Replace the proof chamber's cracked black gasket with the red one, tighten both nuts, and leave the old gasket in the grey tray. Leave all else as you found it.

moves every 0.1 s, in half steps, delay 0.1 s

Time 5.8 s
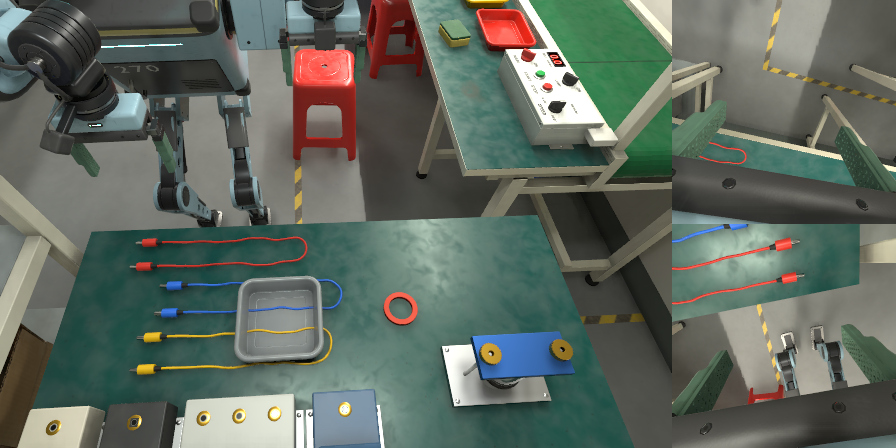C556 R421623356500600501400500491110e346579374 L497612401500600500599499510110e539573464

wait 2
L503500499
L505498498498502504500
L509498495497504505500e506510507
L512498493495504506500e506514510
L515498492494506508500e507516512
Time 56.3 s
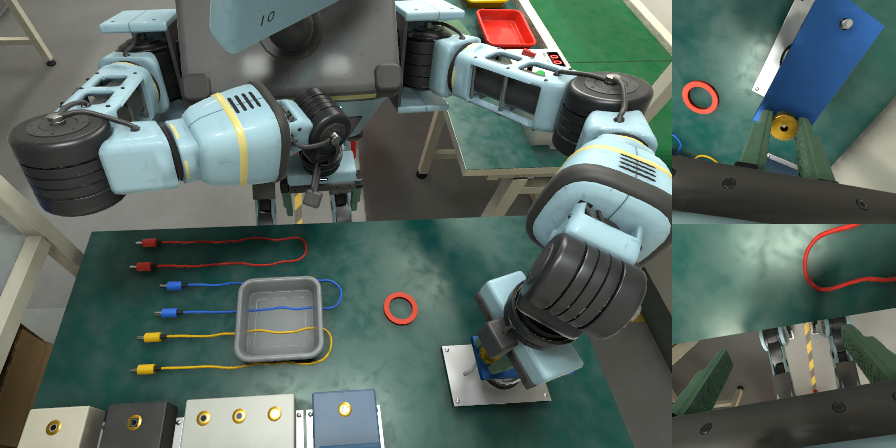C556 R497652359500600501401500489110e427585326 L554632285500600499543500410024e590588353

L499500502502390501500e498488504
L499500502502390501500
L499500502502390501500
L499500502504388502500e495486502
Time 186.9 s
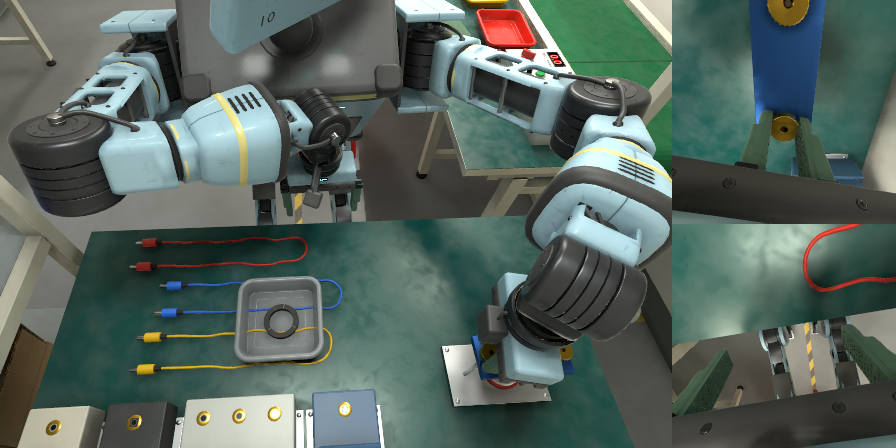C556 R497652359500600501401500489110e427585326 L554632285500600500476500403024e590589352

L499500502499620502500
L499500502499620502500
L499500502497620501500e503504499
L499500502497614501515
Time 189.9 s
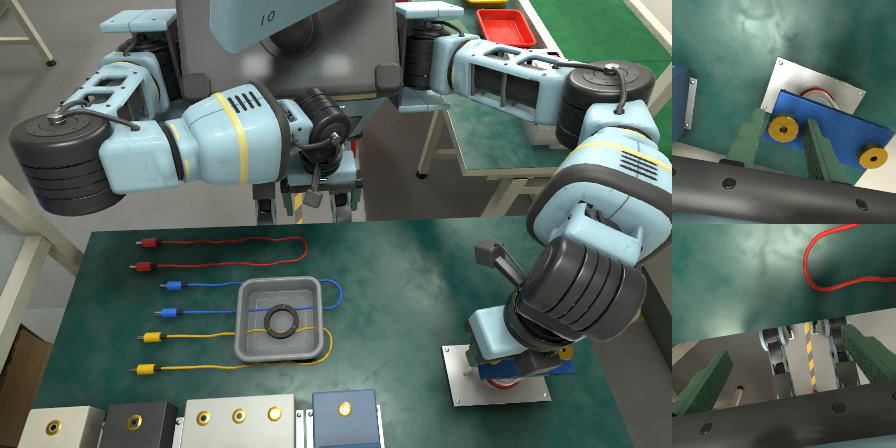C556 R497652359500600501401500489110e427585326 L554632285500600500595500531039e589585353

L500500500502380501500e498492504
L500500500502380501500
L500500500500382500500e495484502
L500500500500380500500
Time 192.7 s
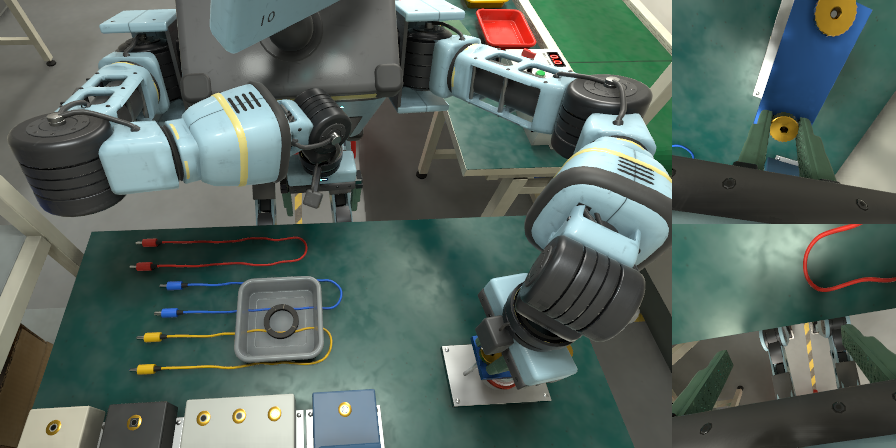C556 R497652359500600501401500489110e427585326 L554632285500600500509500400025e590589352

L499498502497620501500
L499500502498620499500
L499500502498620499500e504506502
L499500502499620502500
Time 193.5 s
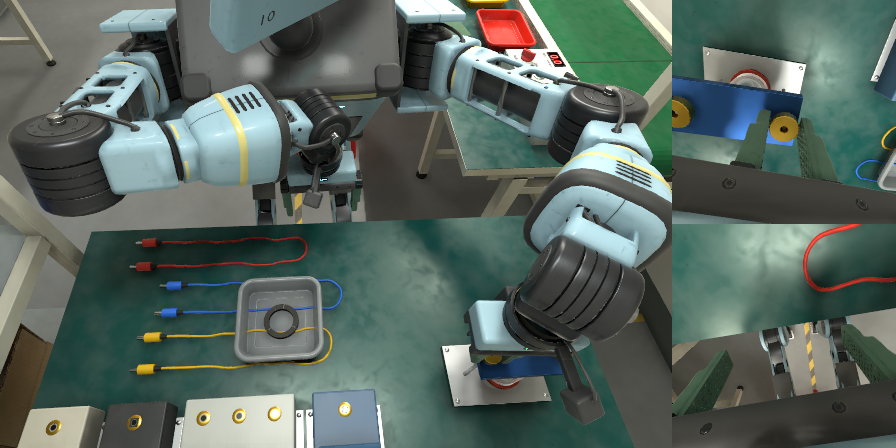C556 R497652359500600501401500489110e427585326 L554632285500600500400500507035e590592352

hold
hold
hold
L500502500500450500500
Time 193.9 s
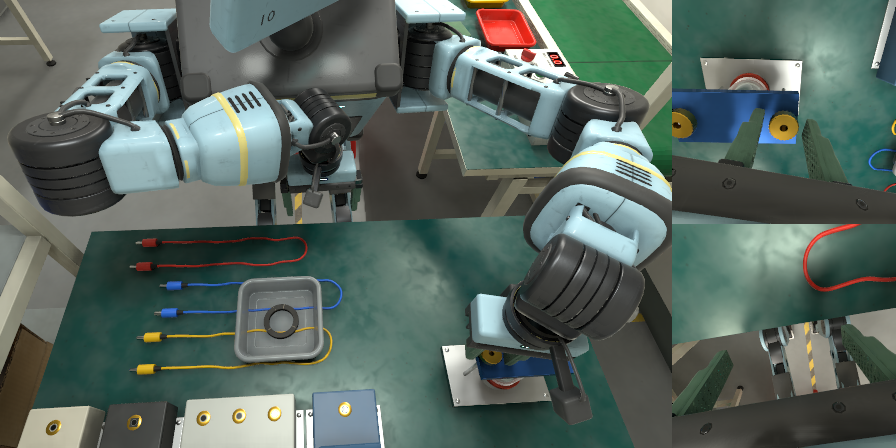C556 R497652359500600501401500489110e427585326 L554632285500600500401500513039e590591352

L500502500500400500500
L500500500500382500500e501494503
L500500500502382501500
L500498500502380501500e497490501
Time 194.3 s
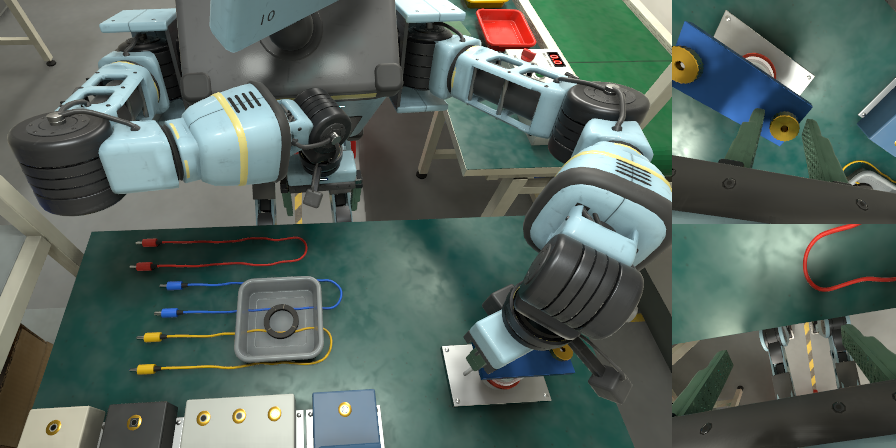C556 R497652359500600501401500489110e427585326 L554632285500600500415500447039e590591352

L500500500500380500500
L501498498500380500500e499490502
L500500500502380501500
L498500499502380501500e497492501
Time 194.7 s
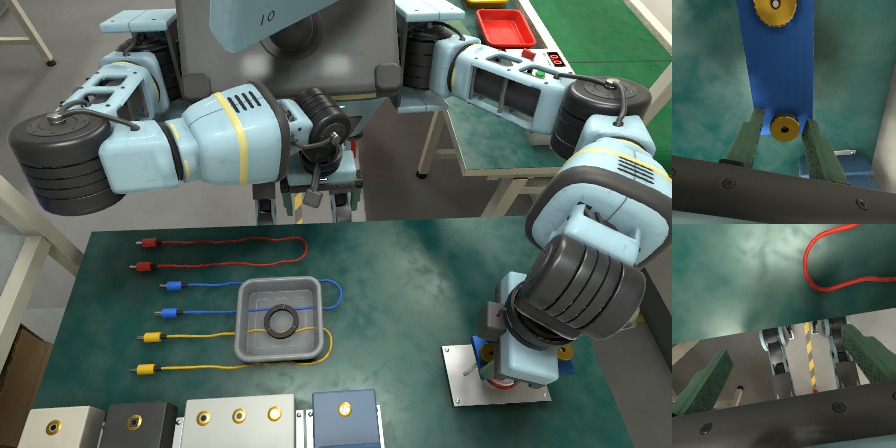C556 R497652359500600501401500489110e427585326 L554632285500600500489500401039e590590352

L500502500503380499500
L500500500500380500500e499490502
L500500500500380500500
L502500501502380501500e498486504
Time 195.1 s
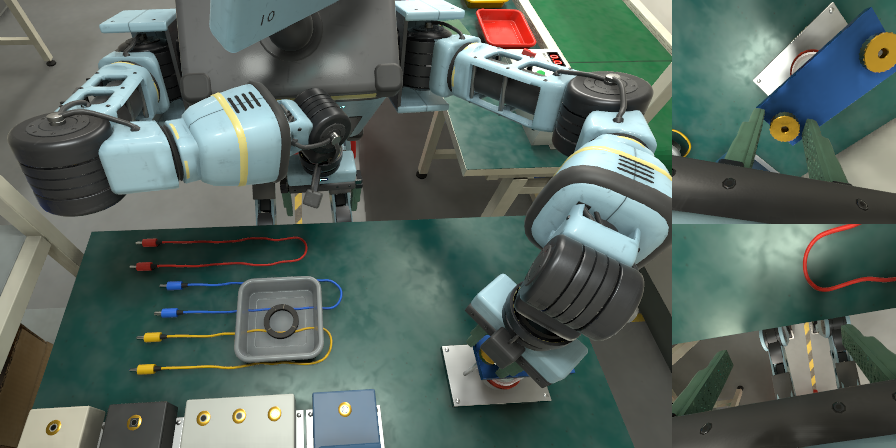C556 R496652359500600501401500489110e427585326 L554632285500600500571500429039e590588353

L500500500502380501500
L500498500500380500500
L500500500502380501500e496486503
L501500498502380501500
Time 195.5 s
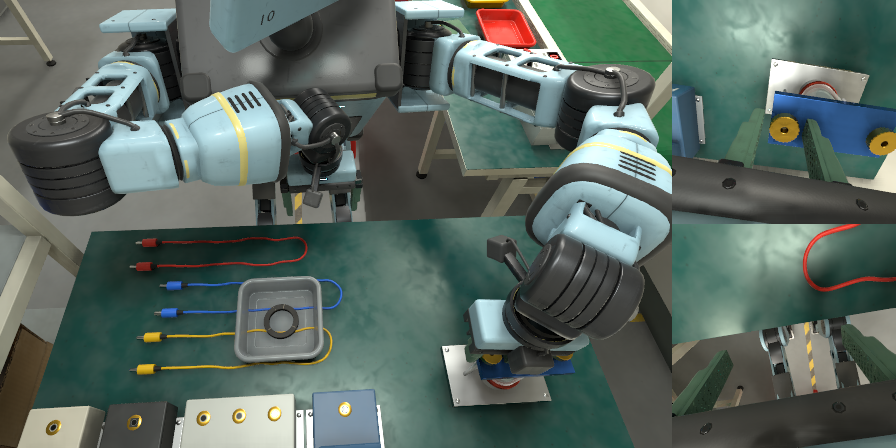C556 R496652359500600501401500489110e427585326 L554632285500600500599500511039e589586353

L500500500500380500500
L500502500501380498500e496490503
L500500500502380501500
L500498500502380501500e497484507
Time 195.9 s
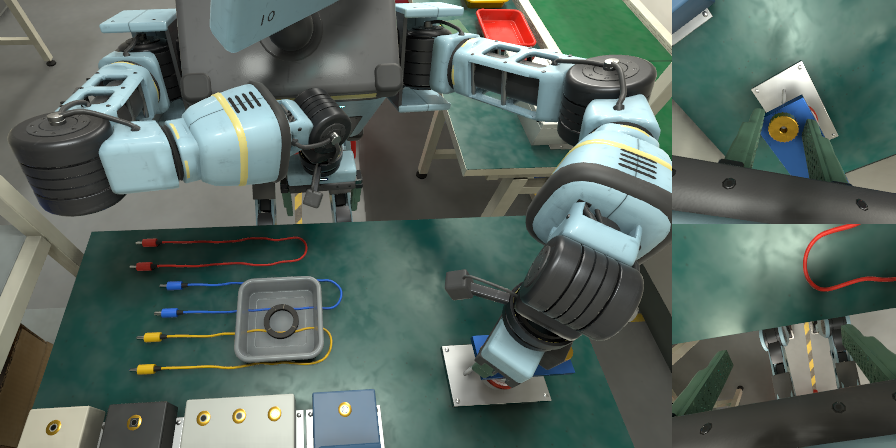C556 R497652359500600501401500489110e427585326 L554632285500600500553500585039e589583354

L500500500500382500500
L500500500500382500500
L500500500502388501461e494484504
L500500500502430501500
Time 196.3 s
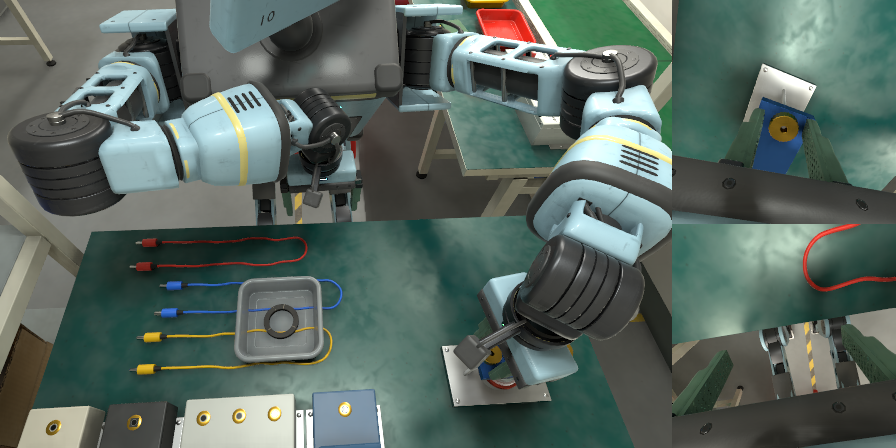C556 R496652359500600501401500489110e427585326 L554632285500600500468500595039e588580354

L500498500500474500500
L500500500
hold
hold
L500500500498550499500
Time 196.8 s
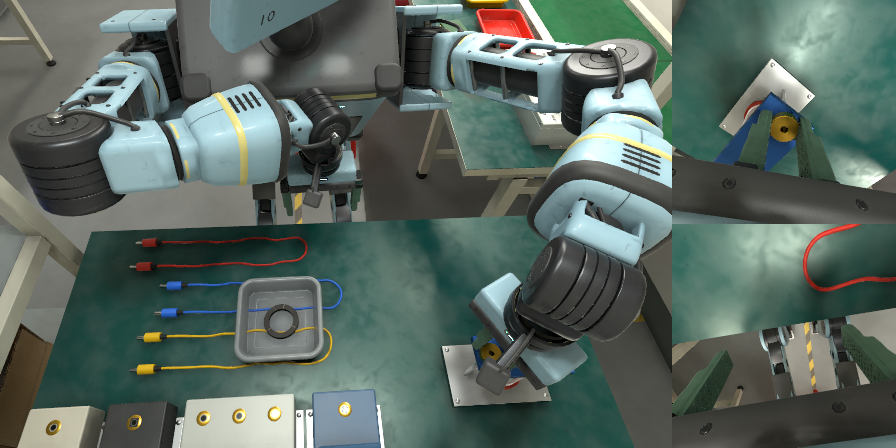C556 R497652359500600501401500489110e427585326 L554632285500600500448500586025e587579355

L500500500498600499500
L500500500500620500500e503514495
L500500500500620500500
L500500500500620500500e504514497
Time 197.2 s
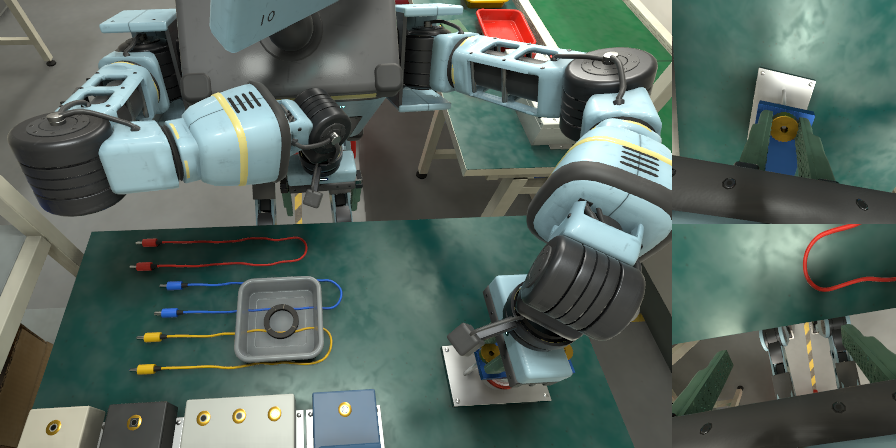C556 R497652359500600501401500489110e427585326 L554632285500600500504500600024e588581354

L500500500500620500500
L500500500497620501500e504508497
L500500500497620501500
L499500502497620501500
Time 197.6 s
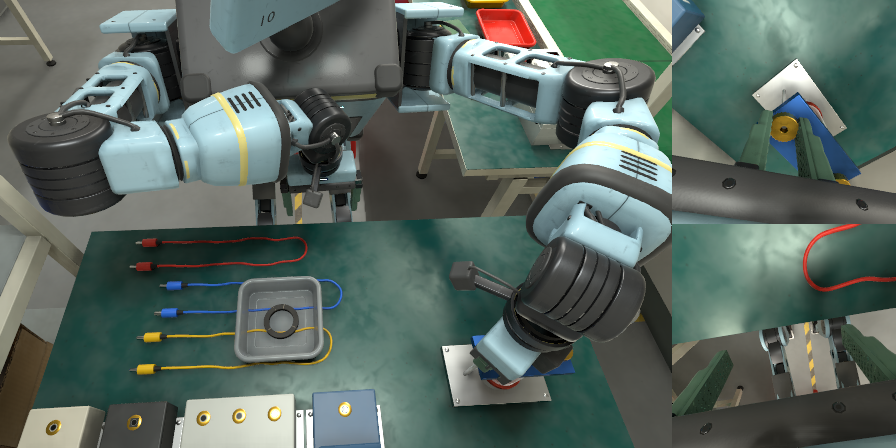C556 R497652359500600501401500489110e427585326 L554632285500600500581500559024e589584353

L499500502500618500500e503510499
L499500502500620500500
L499500502500618500500e503510499
L499500502500620500500
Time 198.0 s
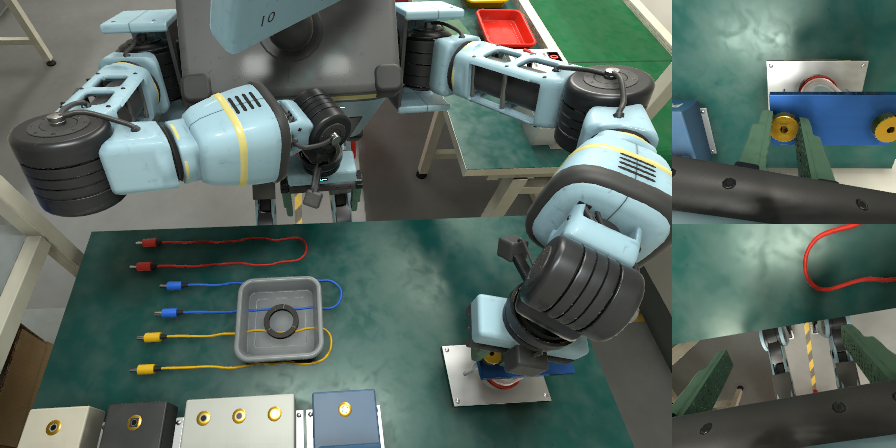C556 R497652359500600501401500489110e427585326 L554632285500600500596500473024e589586353

L499500502497620501500e504510497
L499500502497620501500
L499500502498618499500e503508499
L499500502498620499500
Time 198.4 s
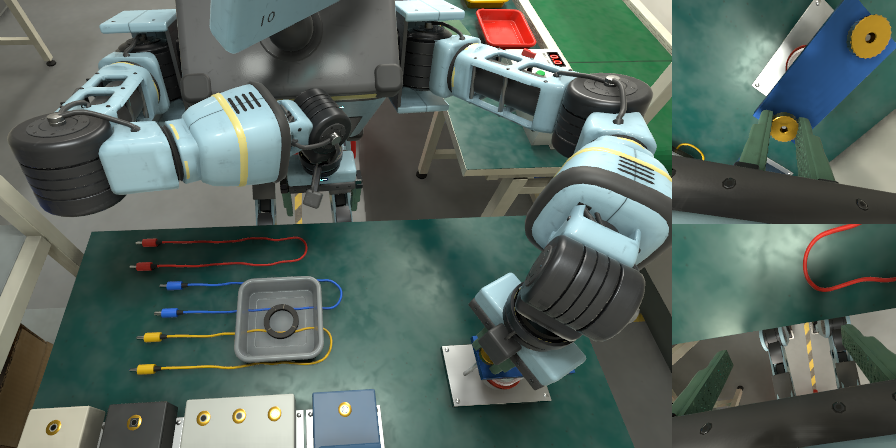C556 R497652359500600501401500489110e427585326 L554632285500600500539500408024e590589352

L499500502498620499500e502502501
L499500502498618499500
L499500502498620499500
L499500502499620502500e501504498
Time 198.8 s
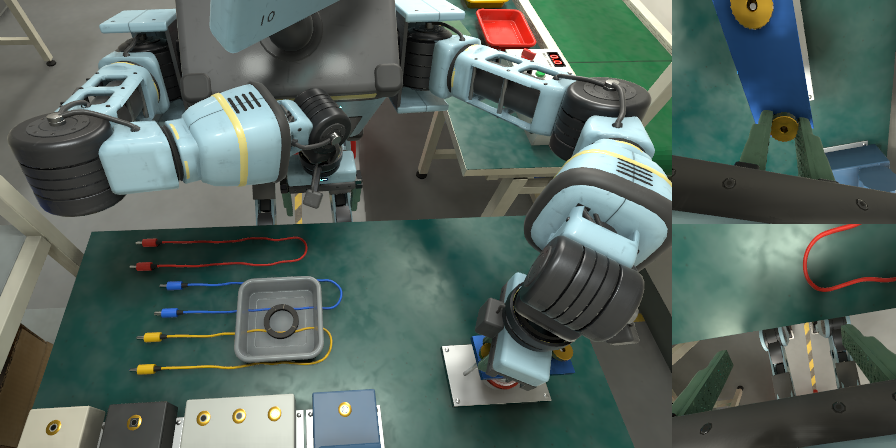C556 R496652359500600501401500489110e427585326 L554632285500600500453500412024e590590352

L499500502499620502500
L499500502497620501500
L499500502497612501500e503504499
L499500502500570500500
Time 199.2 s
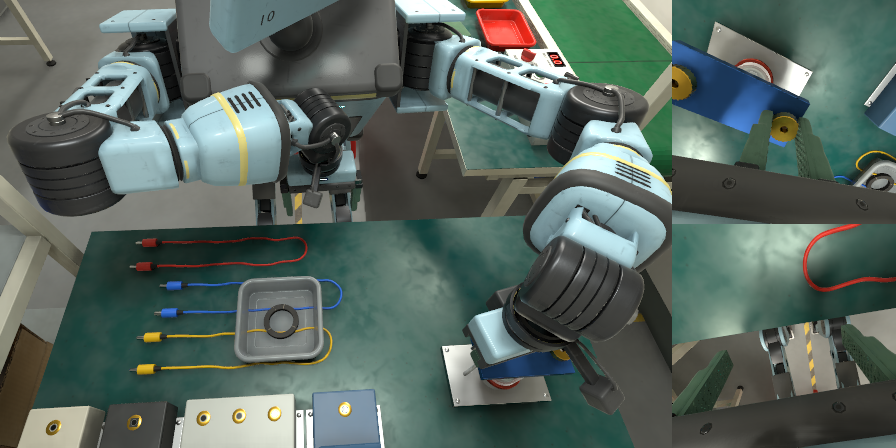C556 R497652359500600501401500489110e427585326 L554632285500600500402500482024e590592352

L499500502500526500500
L499500502500506500500
L500500500500498500500
L500500500500496500500
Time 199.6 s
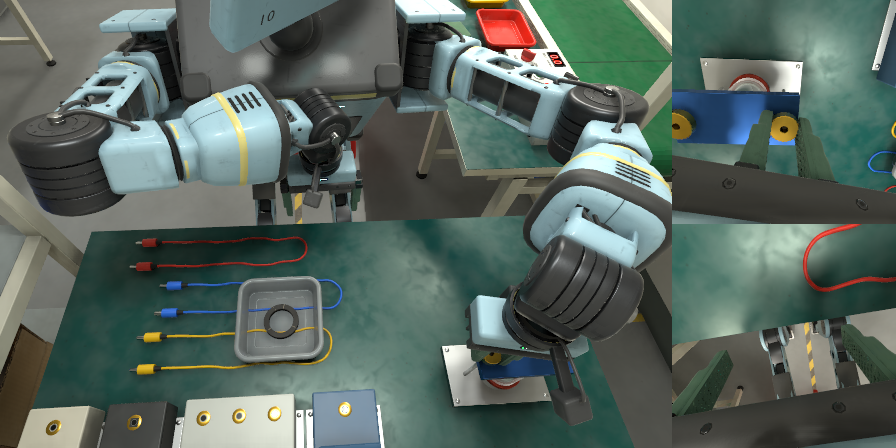C556 R497652359500600501401500489110e427585326 L554633285500600500401500513024e590592352

hold
hold
hold
L500500500500500500515
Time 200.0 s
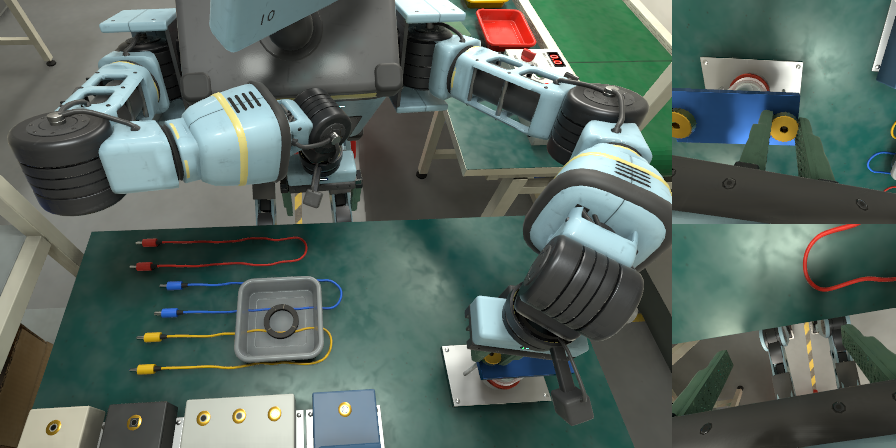C556 R497652359500600501401500489110e427585326 L554633285500600500401500511024e590592352

hold
hold
hold
L500500500500478500500
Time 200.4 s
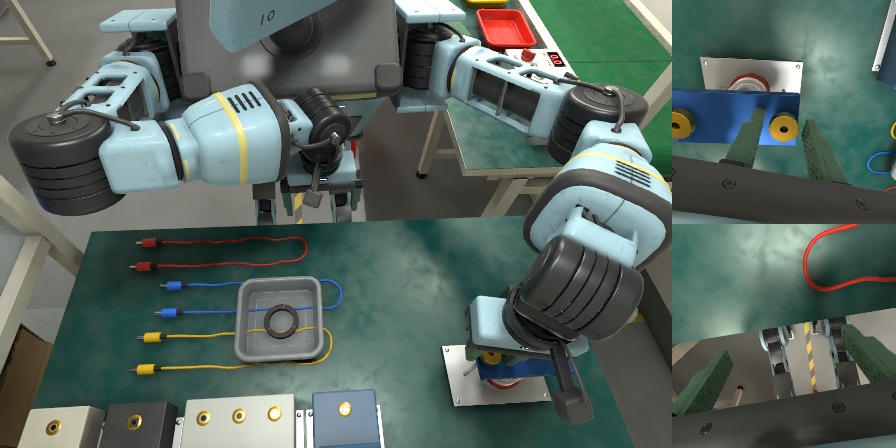C556 R497652359500600501401500489110e427585326 L554632285500600500401500512039e590592352

L500500500500440500500
L500498500502412501500e499494502
L500498500502404501500
L499498502500406500500
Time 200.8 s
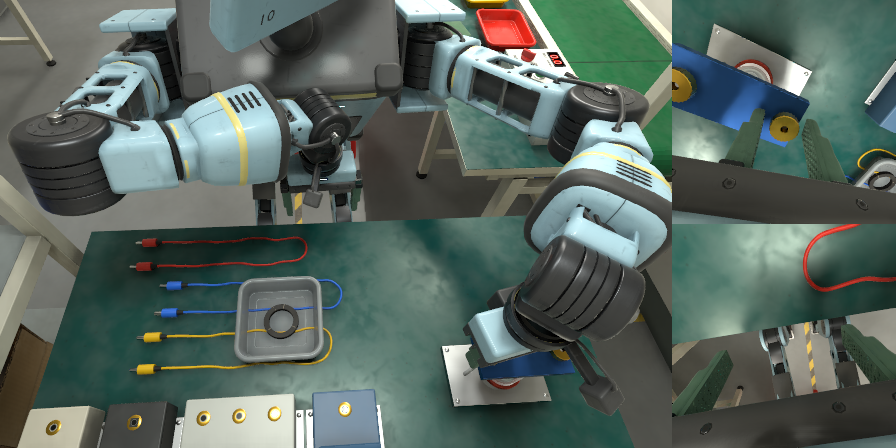C556 R497652359500600501401500489110e427585326 L554632285500600500406500465039e590591352

L499500502500404500500e501492503
L500500500502404501500
L500498500502404501500
L500498500500404500500e499490502
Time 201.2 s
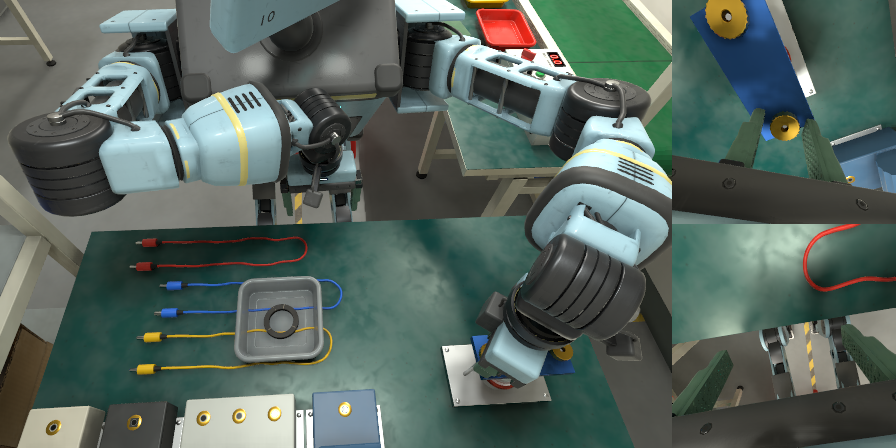C556 R497652359500600501401500489110e427585326 L554632285500600500453500412039e590590352

L500498500500406500500
L500498500502426501500
L500500500502464501500
hold
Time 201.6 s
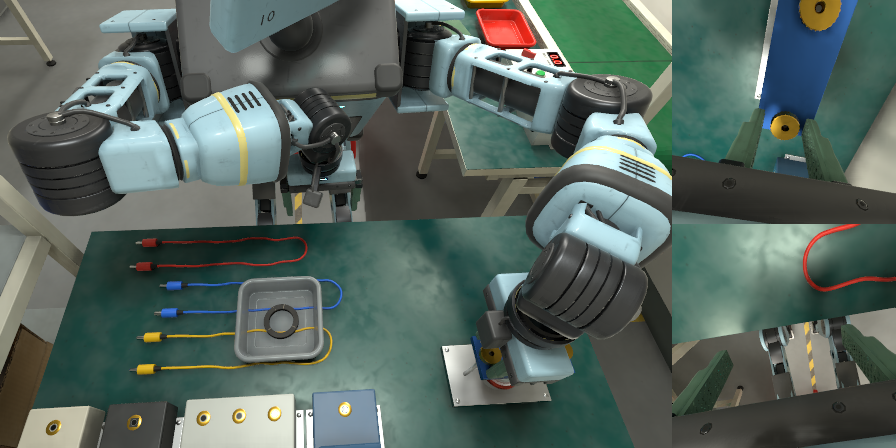C556 R497652359500600501401500489110e427585326 L554632285499600500511500401039e590589352

hold
L500500500500500500461
hold
hold
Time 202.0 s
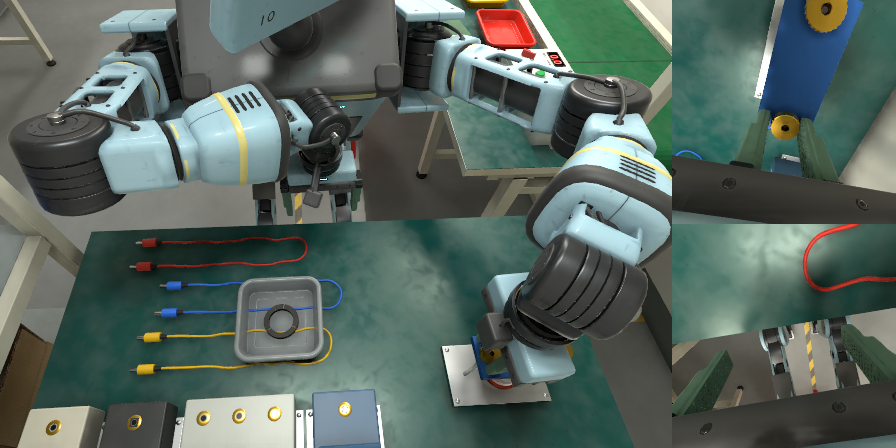C556 R497652359500600501401500489110e427585326 L554632285499600500512500401026e590589352

hold
L499500502500504500500
L501500503499524497500
L501500503499544497500e500498500
L499500502500552500500
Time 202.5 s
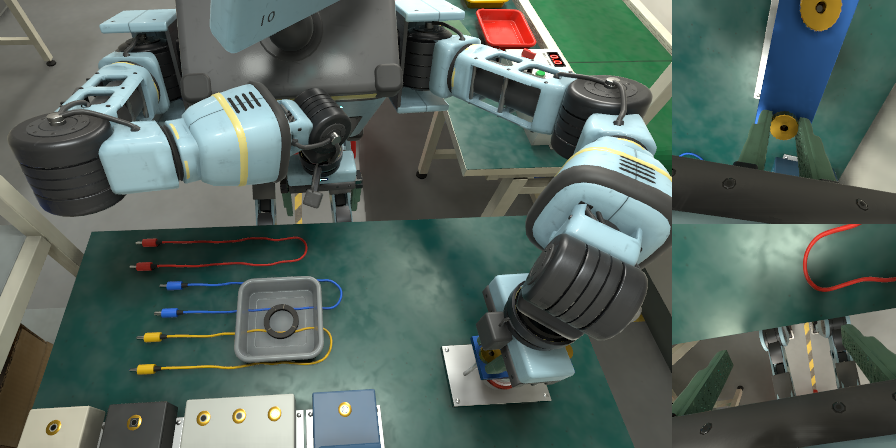C556 R497652359500600501401500489110e427585326 L554632285500600500505500400025e590589352

L499500502500554500500
L499500502500554500500
L499500502500554500500e500498500
L499500502500542500500
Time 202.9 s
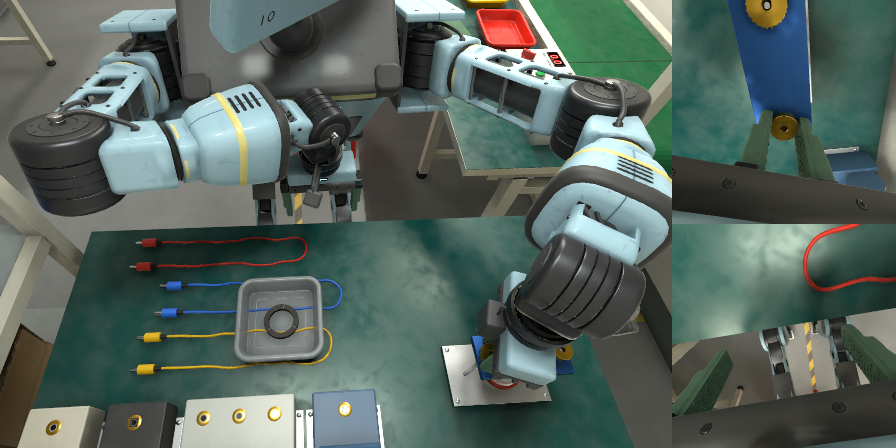C556 R497652359500600501401500489110e427585326 L554632285500600500468500405024e590590352

L499500502500528500500
L499500502500522500500
L499500502500522500500
L499500502500522500500
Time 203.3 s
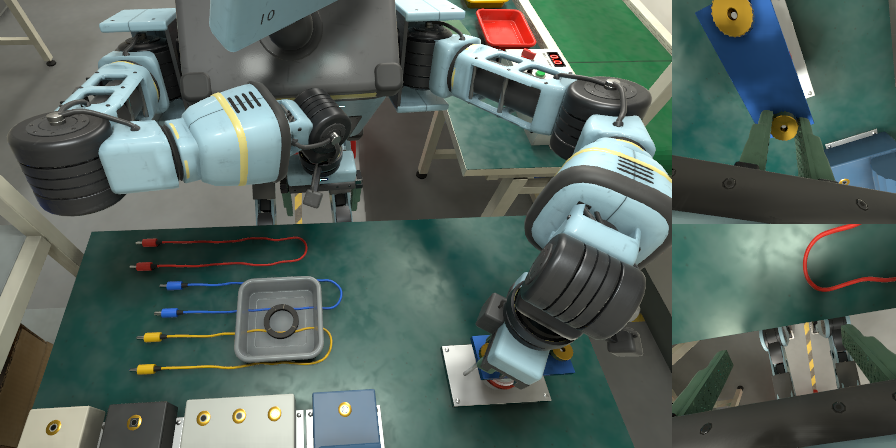C556 R497652359500600501401500489110e427584326 L554632285500600500448500415024e590590352

L499500502500522500500
L499500502500522500500
L500500500500496500500
hold
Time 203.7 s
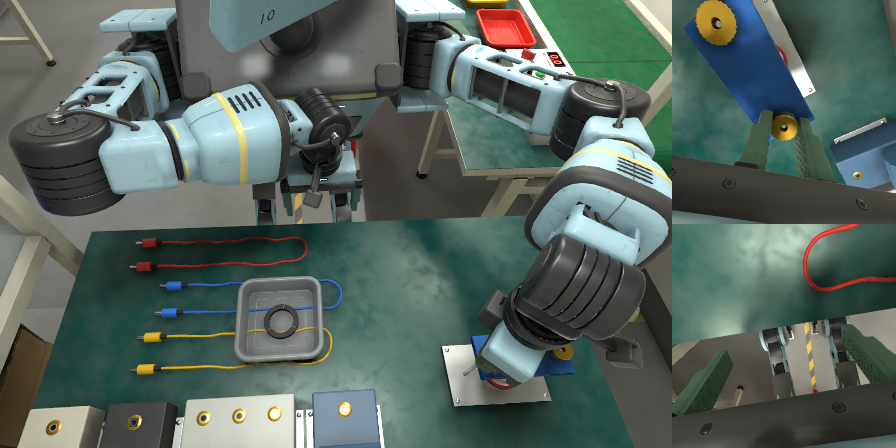C556 R497652359500600501401500489110e427584326 L554632285500600500437500422024e590590352

hold
hold
hold
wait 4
L500500500500500500516
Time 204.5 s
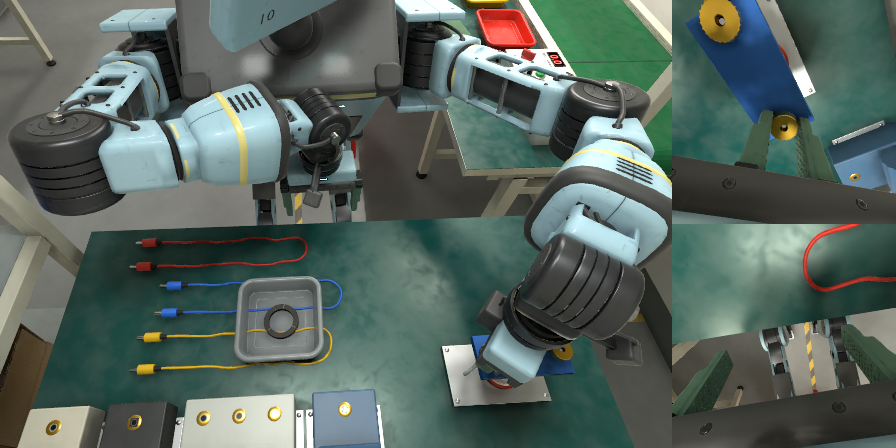C556 R497652359500600501401500489110e427584326 L554632285500600500441500420024e590590352

hold
hold
hold
L500496500500490500500
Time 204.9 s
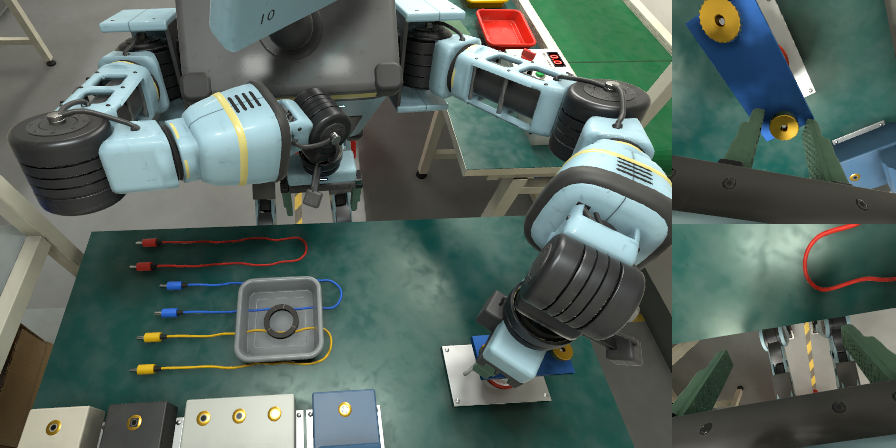C556 R497652359500600501401500489110e427584326 L554632285500600500441500420040e590590352

L500486500500470500500
L500476500500454500500
L500472500500444500500e493482501
L506472501502444501500e494478504
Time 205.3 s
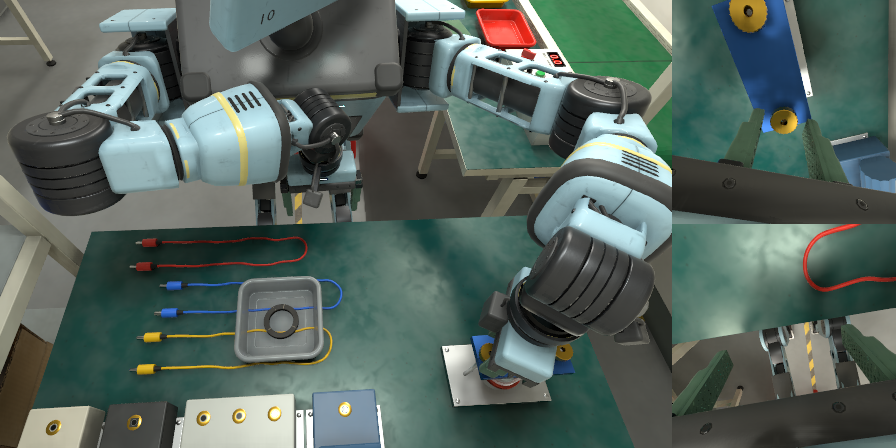C556 R497652359500600501401500489110e427584326 L554628285500600500463500407040e589589352

L519472502502452501500
L532476502500446500500
L541484502500422500500
L547492503500400500500e520492518
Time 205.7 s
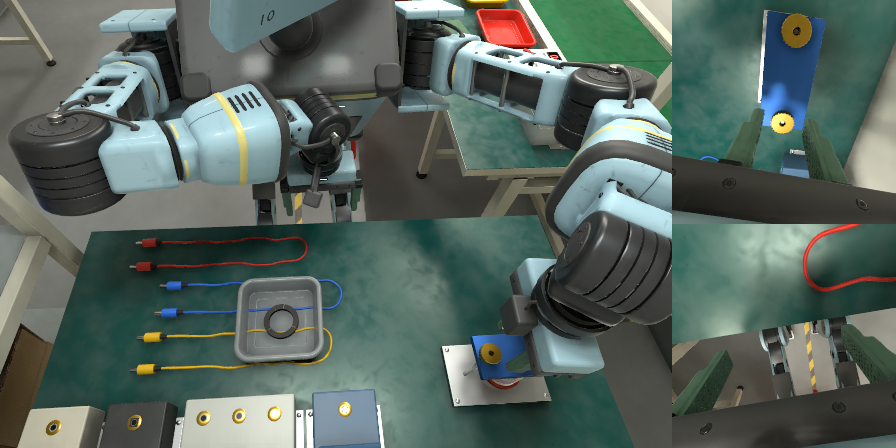C556 R496652359500600501401500489110e427585326 L559623285500600500505500400040e590585353

L554498503500390500500e522490519
L556500504502388501500e522496519
L552504502502388501500e519500516
L546508502500394500500e518502513
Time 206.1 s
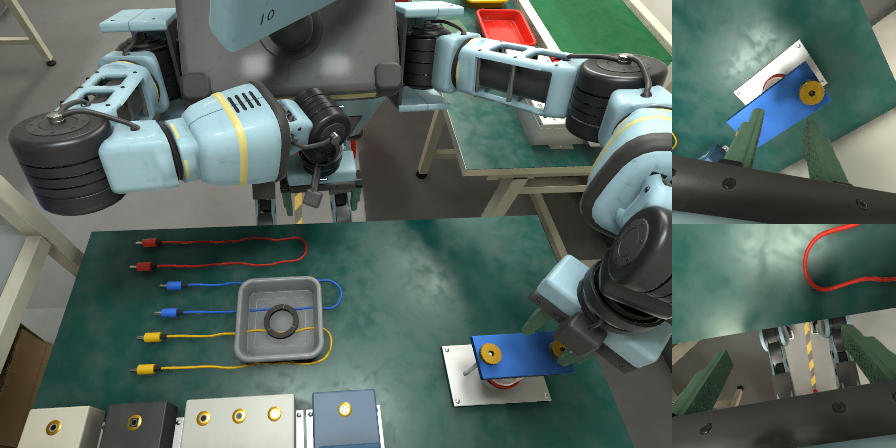C556 R497652359500600501401500489110e427584326 L571622286500600500577500436040e594584357

L539518503500404500500e518504513
L530526503500420500500e517510510
L515528501500442500500e511508505
L504528500500458500500
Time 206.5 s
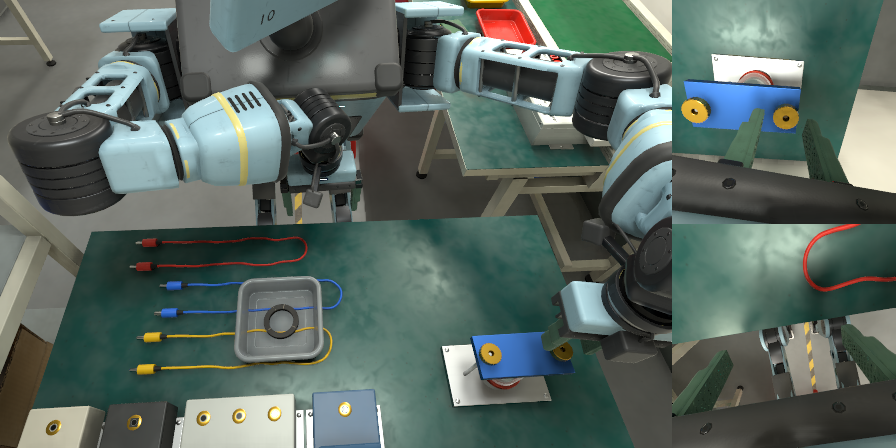C556 R497652359500600501401500489110e427585326 L578627287500600500600500496040e598585360

L500528500500466500500
L500524500500472500500
hold
hold
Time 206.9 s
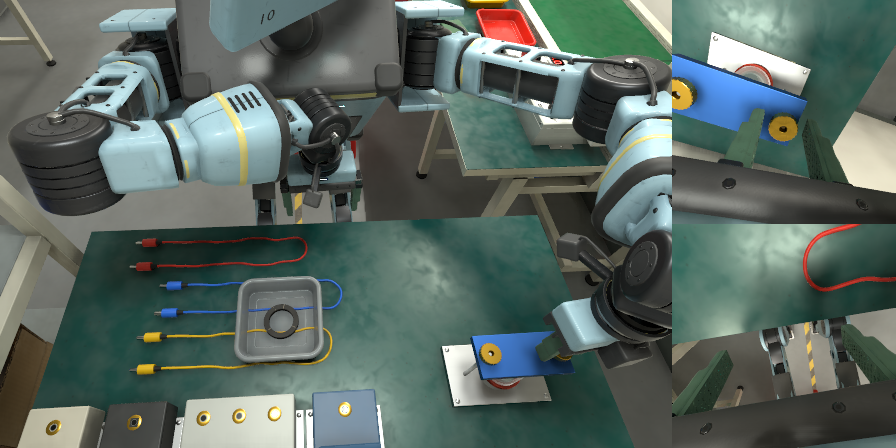C556 R497652359500600501401500489110e427584326 L578632287500600500598500520040e599587360

hold
hold
L499500497
L497500496500500500460
hold
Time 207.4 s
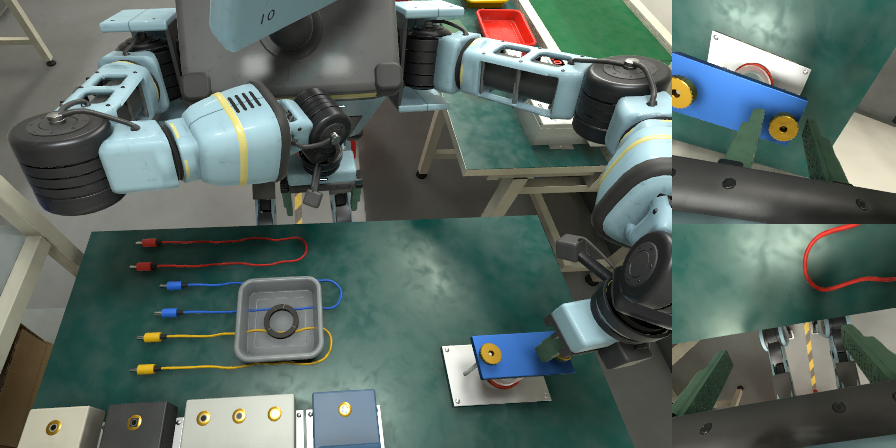C556 R497652359500600501401500489110e427584326 L578632287500600500598500520039e599587360

hold
L498500499
L498500499500504500500
L498500499502522501500
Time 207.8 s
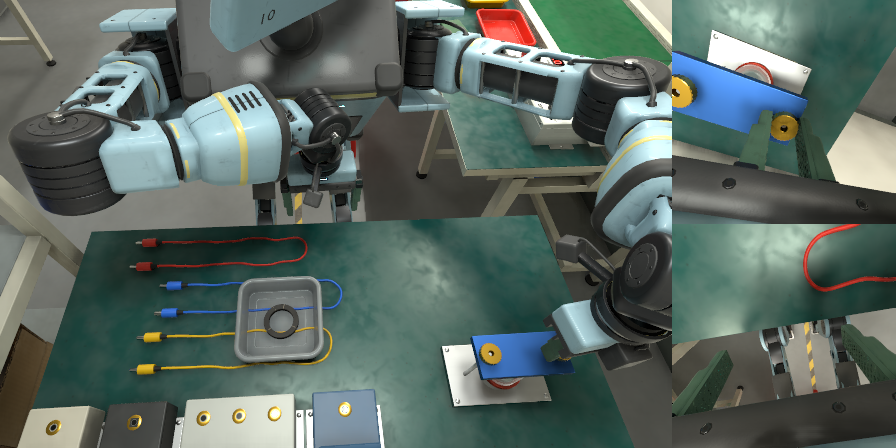C556 R497652359500600501401500489110e427584326 L578632287500600500598500519025e599587360

L498500499502542501500
L498500499499554502500
L498500499499556502500e501498503
L498500499499556502500
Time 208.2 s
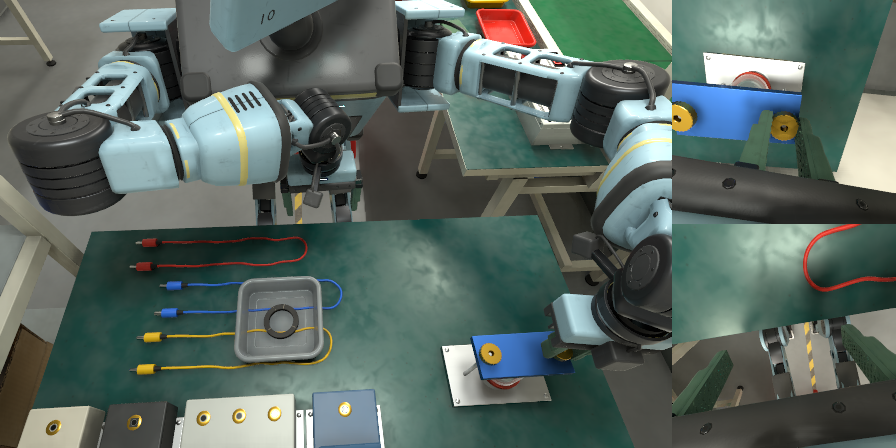C556 R497652359500600501401500489110e427584326 L578632287500600500599500489024e599588360

L498500499499556502500
L498500499499556502500
L498500499499556502500
L498500499498558499500
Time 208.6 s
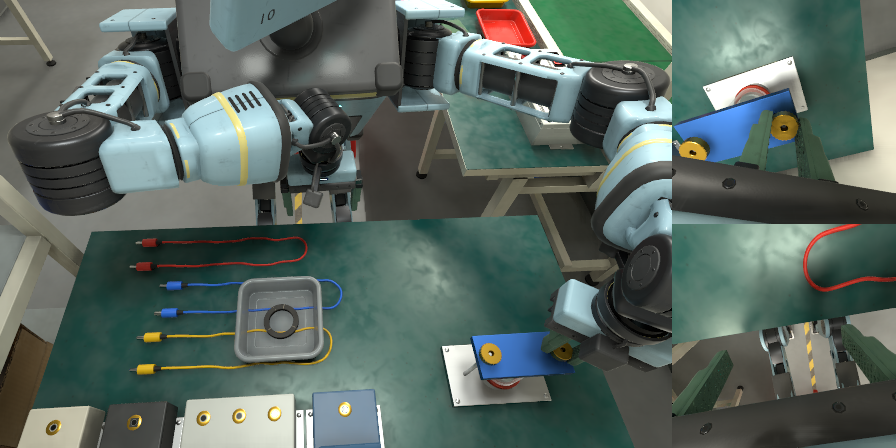C556 R497652359500600501401500489110e427584326 L578632287500600501587500450024e599589360

L498500499498556499500e500498500
L498500499499542502500
L498500499499528502500
L498500499500520500500
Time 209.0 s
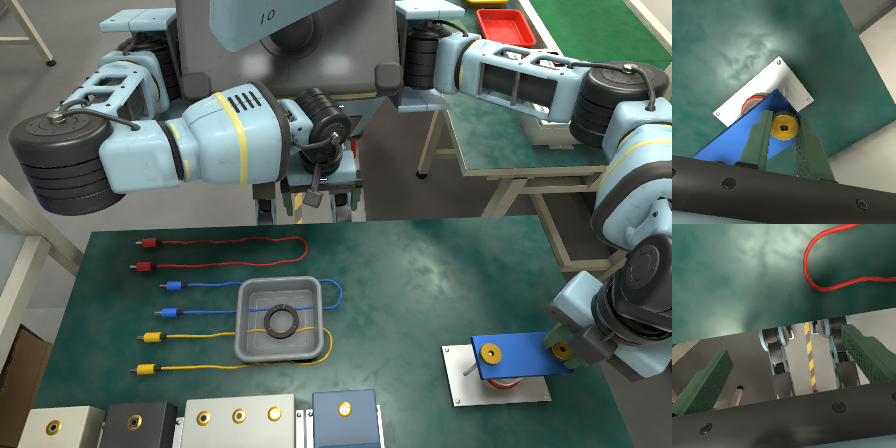C556 R497652359500600501401500489110e427585326 L578632287500600500565500424024e599589359

L498500499500520500500
L498500499500520500500
L498500499500520500500
L498500499500520500500
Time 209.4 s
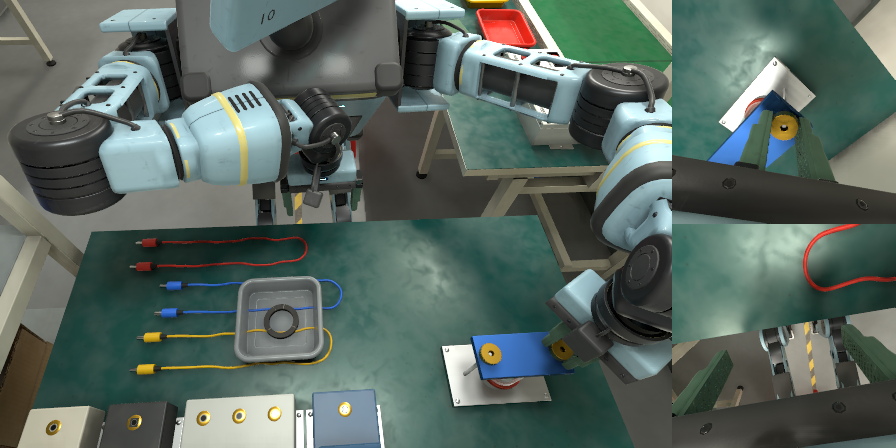C556 R497652359500600501401500489110e427584326 L578632287500600500554500416024e599589359

L498500499499520502500
L498500499499520502500
L498500499500520500500
L498500499500520500500
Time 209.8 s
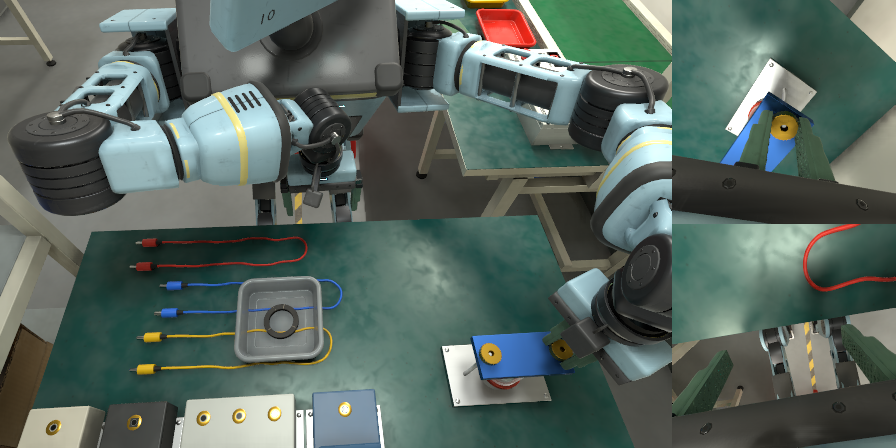C556 R497652359500600501401500489110e427584326 L578632287500600500542500409024e599590359

L498500499500520500500
L498500499500522500500
L498500499500522500500
L498500499500520500500e500494504
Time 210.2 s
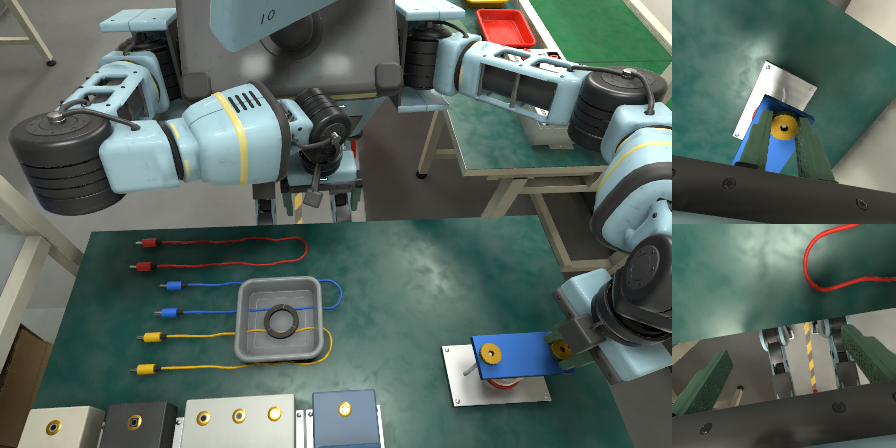C556 R497652359500600501401500489110e427584326 L578632287500600501529501404024e599590359

L498500499499520502500
L498500499499520502500
L498500499500522500500
L498500499498522499500
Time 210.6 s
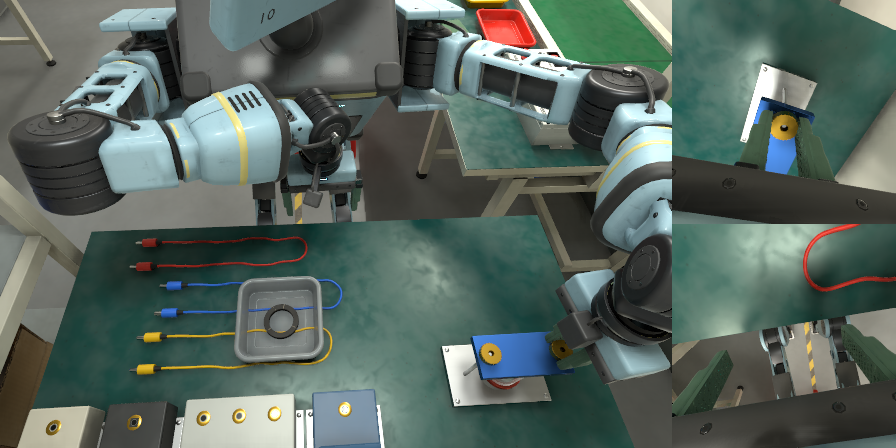C556 R497652359500600501401500489110e427584326 L578632287500600501516501401024e599590359

L498500499498520499500
L498500499499520502500
L498500499499522502500
L498500499500522500500
